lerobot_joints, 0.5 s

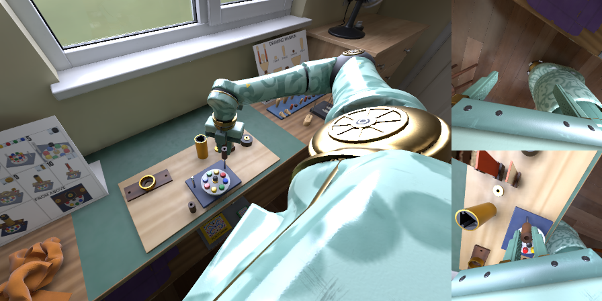R joints 64 80 -73 121 -132 93 84, 379 -378 858, 1 0 -100, -94 -34 -1, 21. L joints -19 5 8 123 47 -117 36, 243 297 673, 0 0 -100, 0 -100 0, 110. Torso joints 293. Base. Head -52 49. Camera 131 -62 1325, 40 -52 -76, -79 -61 0
{"right_j1.pos": 64.1, "right_j2.pos": 79.9, "right_j3.pos": -72.9, "right_j4.pos": 121.2, "right_j5.pos": -132.4, "right_j6.pos": 93.0, "right_j7.pos": 84.0, "right_grip.pos": 19, "left_j1.pos": -19.3, "left_j2.pos": 5.5, "left_j3.pos": 7.7, "left_j4.pos": 122.6, "left_j5.pos": 47.4, "left_j6.pos": -116.6, "left_j7.pos": 35.5, "left_grip.pos": 100, "t1.pos": 293.2, "forward.pos": 0.0, "left.pos": 0.0, "turn_left.pos": 0.0, "pan.pos": -52.5, "tilt.pos": 49.4}

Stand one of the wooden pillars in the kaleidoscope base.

{"right_j1.pos": 60.3, "right_j2.pos": 78.1, "right_j3.pos": -74.3, "right_j4.pos": 118.8, "right_j5.pos": -134.0, "right_j6.pos": 87.8, "right_j7.pos": 86.4, "right_grip.pos": 10, "left_j1.pos": -19.3, "left_j2.pos": 5.5, "left_j3.pos": 7.7, "left_j4.pos": 122.6, "left_j5.pos": 47.4, "left_j6.pos": -116.5, "left_j7.pos": 35.5, "left_grip.pos": 100, "t1.pos": 293.1, "forward.pos": 0.0, "left.pos": -0.1, "turn_left.pos": 0.0, "pan.pos": -52.4, "tilt.pos": 49.4}
